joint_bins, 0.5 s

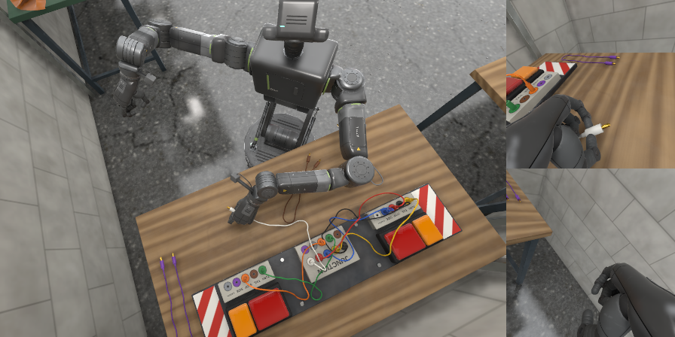R joints 131 87 -87 112 -102 96 -138, 422 -470 1042, 0 0 -100, 92 -38 0, 15, tips 17 26 107, 17 68 108, 6 43 74, -10 40 66, -22 39 59. L joints 93 24 -83 88 58 -61 75, 621 -10 875, 0 -37 -93, -100 2 0, 1, tips 18 -36 105, 21 -58 107, 7 -46 61, -10 -43 54, -22 -43 49. Torso joints 185. Base. Camera 693 132 1781, -28 -15 -95, -38 93 -4

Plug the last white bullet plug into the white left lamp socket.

127 128 127 128 128 127 128 39 128 128 128 128 128 128 128 128 128 128 128 128 128 128 128 171 153 123 156 154 69 104 0 130 121 121 130 135 122 128 129 129 128 129 129 128 129 129 129 128 128 128
